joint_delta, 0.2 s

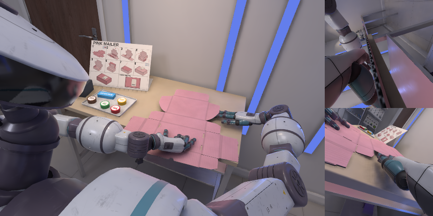R joints 92 32 -39 39 103 -82 -85, 919 -328 757, 6 28 -96, 23 93 29, 35, tips 73 128 91, 38 176 120, 7 191 124. L joints 87 35 -86 122 -13 -50 -2, 693 -90 811, 95 3 -32, -3 100 0, 85, tips 19 14 151, 20 -129 152, 8 -55 93. Torso joints 353. Base. Camera 43 -249 1445, 76 30 -58, 39 -92 4

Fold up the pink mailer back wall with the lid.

R501499500497501499499501t500500500i500502498m500500500 L499501498497502503500498t509499500i506504502m500500500 B500500500
